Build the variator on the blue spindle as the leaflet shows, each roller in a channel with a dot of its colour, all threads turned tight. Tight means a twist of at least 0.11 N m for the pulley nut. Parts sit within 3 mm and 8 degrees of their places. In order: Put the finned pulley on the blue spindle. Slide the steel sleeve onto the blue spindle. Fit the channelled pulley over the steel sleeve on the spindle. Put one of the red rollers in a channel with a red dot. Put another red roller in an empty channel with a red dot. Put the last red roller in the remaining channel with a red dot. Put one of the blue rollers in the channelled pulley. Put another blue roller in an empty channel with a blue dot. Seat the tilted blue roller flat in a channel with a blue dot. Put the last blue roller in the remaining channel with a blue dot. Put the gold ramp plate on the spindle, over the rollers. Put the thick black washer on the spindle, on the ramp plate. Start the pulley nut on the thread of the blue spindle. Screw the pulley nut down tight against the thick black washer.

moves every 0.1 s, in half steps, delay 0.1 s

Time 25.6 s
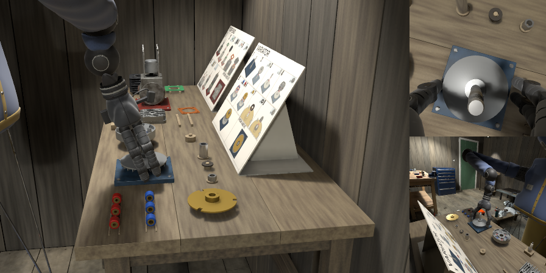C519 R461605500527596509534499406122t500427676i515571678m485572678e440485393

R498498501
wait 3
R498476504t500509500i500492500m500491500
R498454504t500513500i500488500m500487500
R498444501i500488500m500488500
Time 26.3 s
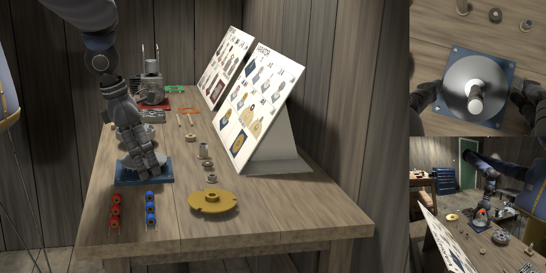C519 R461602500527596509534499406114t500431676i515567678m485568678e439482392

R498446501t500507500i500488500m500488500
R498448501i500488500m500488500e479462492
R499448503t500504500i500488500m500488500e479464492
R500448504t500507500i500488500m500488500e480470491
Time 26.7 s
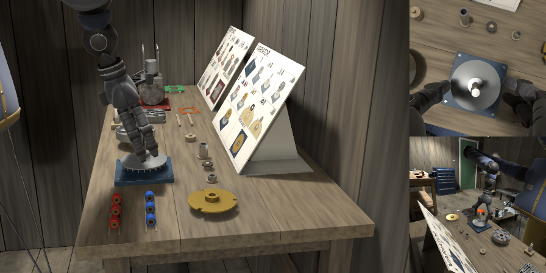C519 R461592500527596509534499406090t500440676i515552678m485552678e435474391

R500448504t500509500i500488500m500488500e480474491
R507450508t500509500i500488500m500488500e485474495
R514454512t500512500i500488500m500488500e489476502
R523460519501502497500t500512500i500489500m500488500
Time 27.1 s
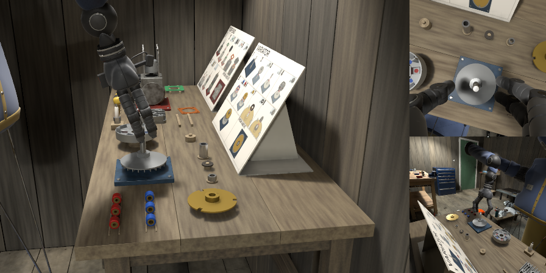C519 R463581501527596509534499406066t500450676i515538678m485538678e433468391

R528466523t500512500i500495500m500495500
R534474526501502497500t500512500i500495500m500495500
R535482528t500501500i500499500m500499500
R538488529500502496500t500504499i500493499m500494499
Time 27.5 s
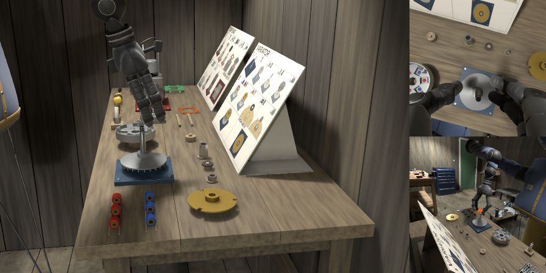C519 R469575505529595509532499405043t500465677i515530678m485530678e434465396

R538490529501502495500t500503500i500499500m500499500
R539492530
R539494530502500496500t500504500
R539498530501502495500t500504499i500497499m500497499e517504520
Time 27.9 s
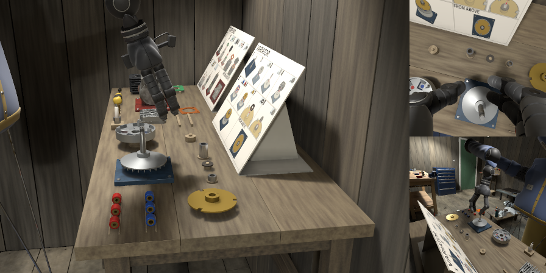C519 R478574511531595510531499405038t500468676i515528678m485528678e438465401

R538498529501502495500t500509497i500492498m500492498e516502523
R537500531501502495500t500501500i500501500m500501500
R539502530
R538508529502502496500t500496502
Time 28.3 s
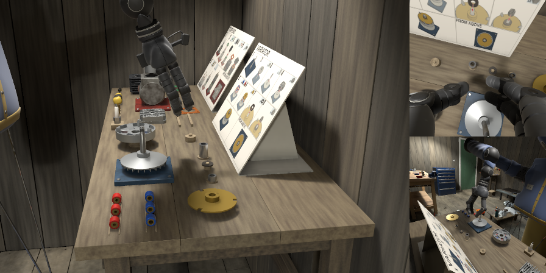C519 R486574517534594510530499405030t500473675i515525677m485525677e442466407

R536514525502502496500
R533522524501502495500
R528528523
R521536520
